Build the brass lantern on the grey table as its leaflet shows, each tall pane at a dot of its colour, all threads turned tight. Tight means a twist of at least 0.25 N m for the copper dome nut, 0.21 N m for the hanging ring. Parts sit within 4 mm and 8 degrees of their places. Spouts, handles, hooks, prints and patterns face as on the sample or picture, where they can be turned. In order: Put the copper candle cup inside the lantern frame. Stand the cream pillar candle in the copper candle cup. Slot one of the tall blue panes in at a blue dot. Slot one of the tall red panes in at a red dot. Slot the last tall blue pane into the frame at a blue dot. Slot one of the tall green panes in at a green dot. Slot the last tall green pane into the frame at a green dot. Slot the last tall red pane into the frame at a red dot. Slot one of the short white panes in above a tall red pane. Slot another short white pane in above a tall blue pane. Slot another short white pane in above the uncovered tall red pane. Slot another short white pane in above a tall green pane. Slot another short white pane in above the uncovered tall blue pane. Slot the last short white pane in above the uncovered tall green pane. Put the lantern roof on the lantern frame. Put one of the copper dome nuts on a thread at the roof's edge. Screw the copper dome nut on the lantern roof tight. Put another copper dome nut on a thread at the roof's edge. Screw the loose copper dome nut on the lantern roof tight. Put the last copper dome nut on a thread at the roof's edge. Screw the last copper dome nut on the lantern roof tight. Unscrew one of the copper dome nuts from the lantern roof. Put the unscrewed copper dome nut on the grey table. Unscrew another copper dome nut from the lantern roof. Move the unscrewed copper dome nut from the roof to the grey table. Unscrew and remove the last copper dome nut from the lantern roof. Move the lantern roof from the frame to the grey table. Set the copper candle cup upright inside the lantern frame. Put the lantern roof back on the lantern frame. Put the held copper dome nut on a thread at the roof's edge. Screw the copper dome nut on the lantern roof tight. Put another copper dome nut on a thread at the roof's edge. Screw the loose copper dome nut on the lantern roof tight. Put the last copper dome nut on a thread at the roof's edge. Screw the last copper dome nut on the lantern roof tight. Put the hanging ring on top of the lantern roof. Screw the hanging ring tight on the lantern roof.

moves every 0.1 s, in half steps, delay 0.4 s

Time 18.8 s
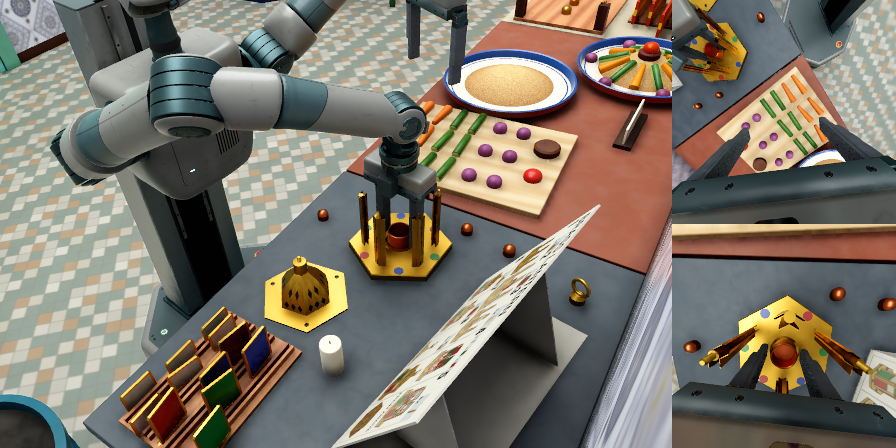C542 R515692453500600500576500435059e440593426 L537639522500600500451500587128e524587604

R498416501
R498386501e477460515
R498366501e475452522
R495358497500500500494e473454522
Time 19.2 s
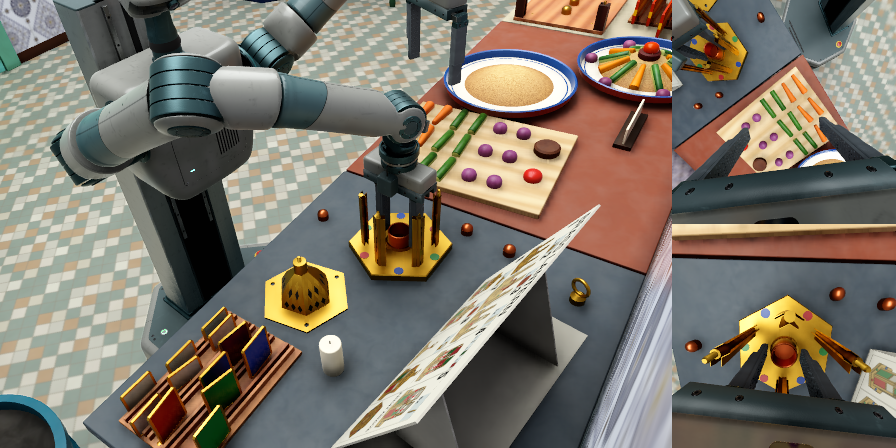C542 R515690453500600500576500435059e440592426 L537640522500600500451500587128e524587604

R488366480e470460511
R477382457e463468496
R462422423e451480468
R448462396
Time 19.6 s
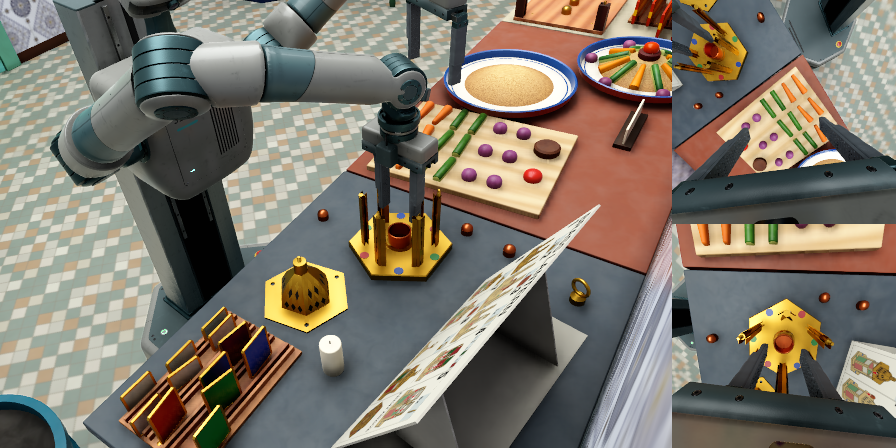C542 R515672453500600500576500435059e436586428 L537639522500600500451500587128e524587604

R439500378
R437522372
R438532374e439522424
R438536374e440524428
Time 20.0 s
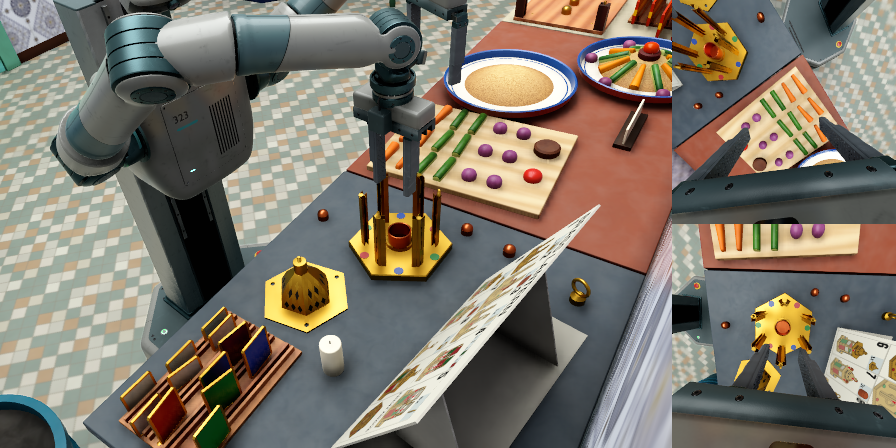C542 R511654446500600500576500435053e429579428 L537640522500600500451500587128e524587604

R438536374e441526431
R438536374e442532433
R438540374e445536437
R438542376e445550430
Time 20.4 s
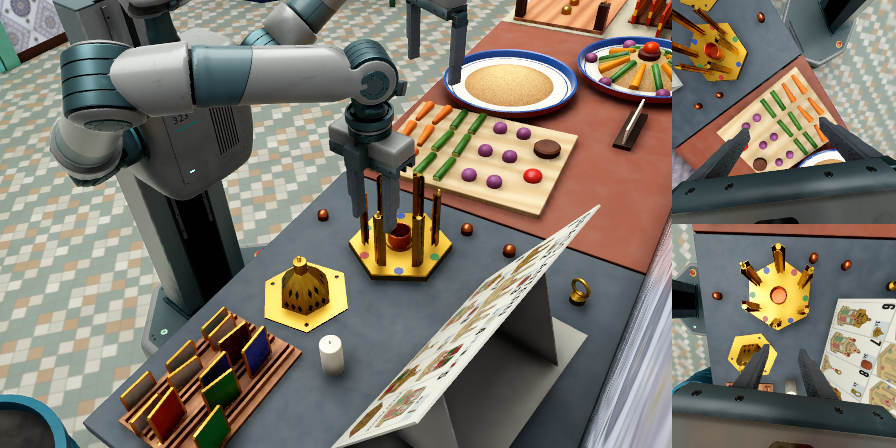C542 R500658422500600500576500435053e416582412 L537640522500600500451500587128e524587604

R442550381e448564427
R447558392e454564434
R458560418e468552453
R473554449e484536471
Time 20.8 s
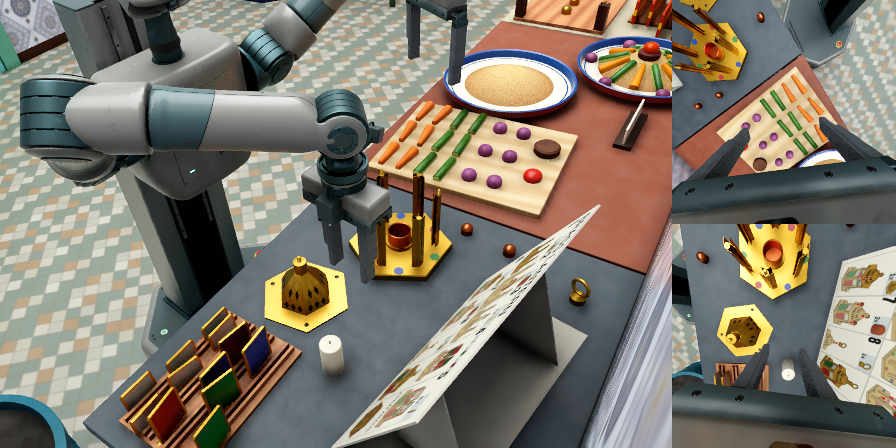C542 R491665401500600500576500435053e406587401 L537640522500600500451500587128e524587605

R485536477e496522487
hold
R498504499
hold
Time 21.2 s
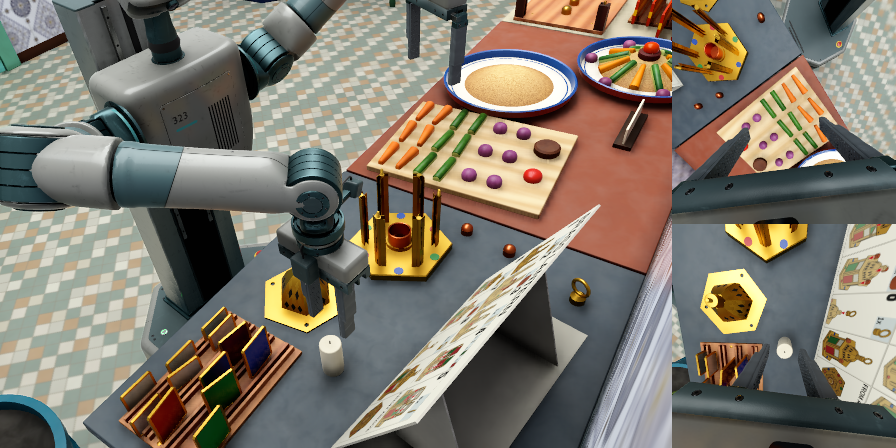C542 R483675386500600501576501435053e399596392 L537639522500600500451500587128e524587605

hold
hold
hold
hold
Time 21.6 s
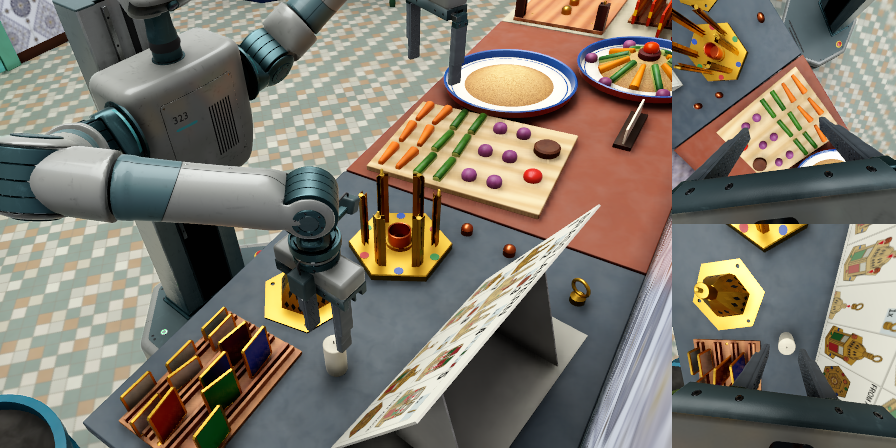C542 R483677385500600500576500435053e398597391 L537639522500600500451500587128e524587605

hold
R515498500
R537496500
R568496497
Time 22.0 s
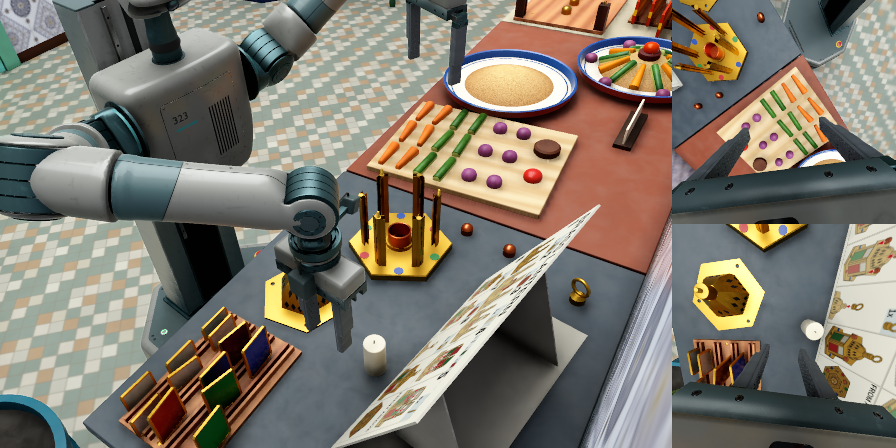C542 R483677385500600500576500435053e399597391 L537639522500600500451500587128e524587605

R589498498499500498500
R581504498
R556516499
R529532498
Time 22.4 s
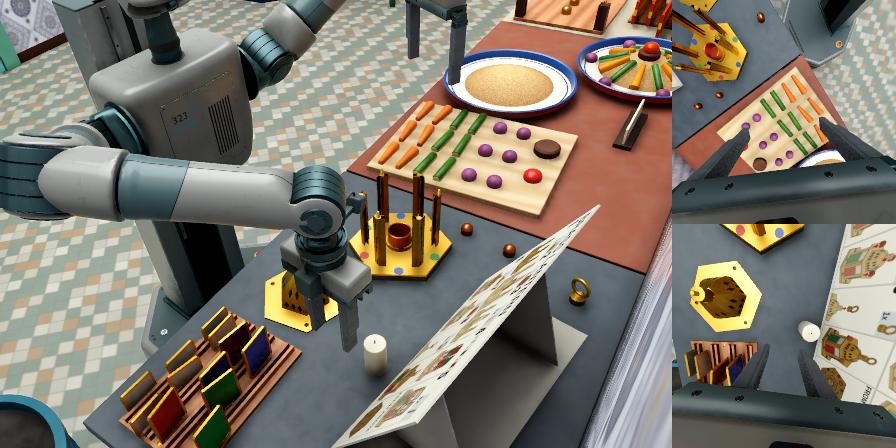C542 R486677385500600500576500435053e401598392 L537639522500600500451500587128e524587605

R512546499
R504548499
R500542500
R498524501
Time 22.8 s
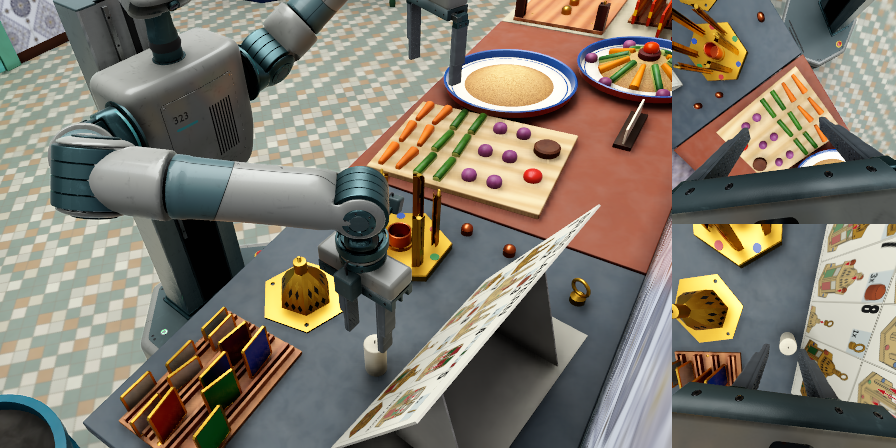C542 R499678385500600500576500435053e414602396 L538640522500600500451500587128e524587605

R496512501
Re507500502
hold
hold
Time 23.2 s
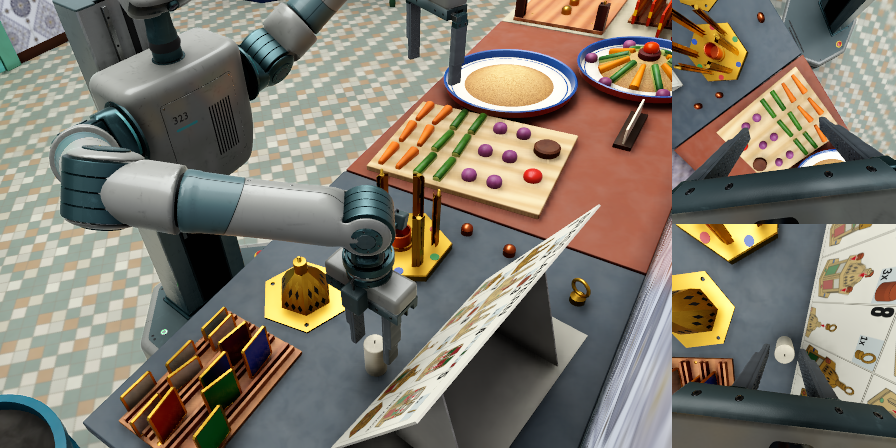C542 R500686385500600500576500435053e416606395 L537639522500600500451500587128e524587605

R498498501500500500460
R498500501500500500460
R498500499500500500460
R498500501500500500490
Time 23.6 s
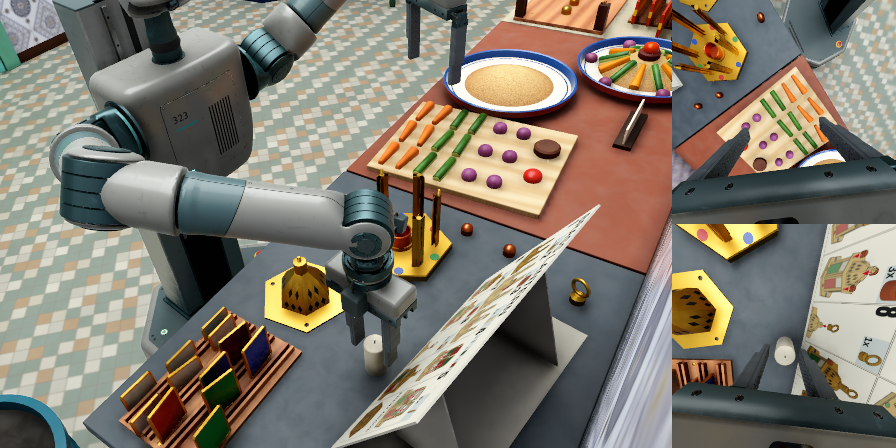C542 R500687385500600500576500435053e416605395 L537639522500600500451500587128e524587605

R498500501500500500490
R498500501500500500490
hold
hold
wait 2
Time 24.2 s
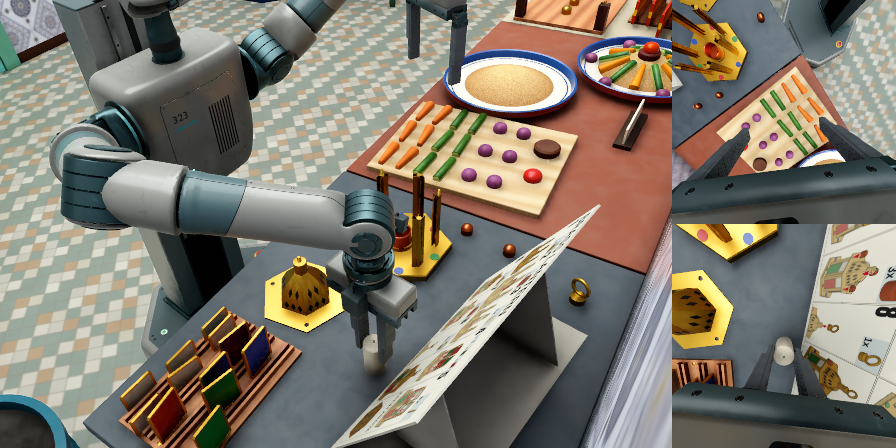C542 R500687385500600500576500435034e416606395 L537639522500600500451500587128e524587605

R498482501
R498460501
R499424504
R499394513
R503376526
R505374540e512446542
R511382561
R514396579
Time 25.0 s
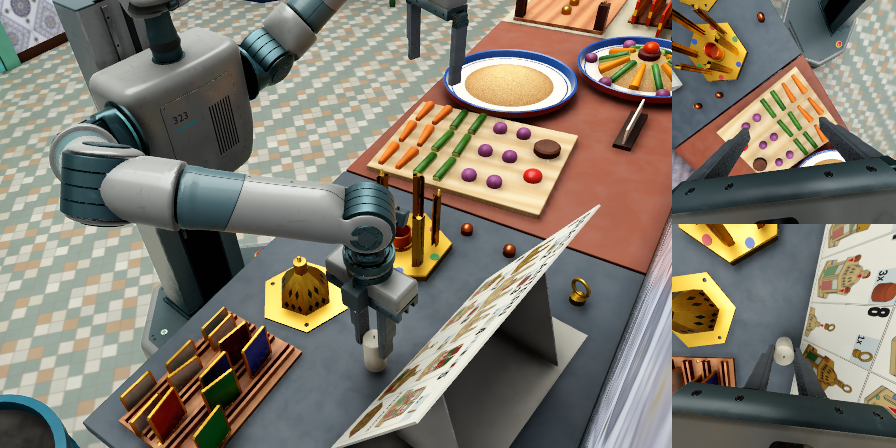C542 R500682385500600500576500435034e416604396 L537640522500600501451500587128e524587605

R520418600
R521438612
R524456622
R524468628e532468555
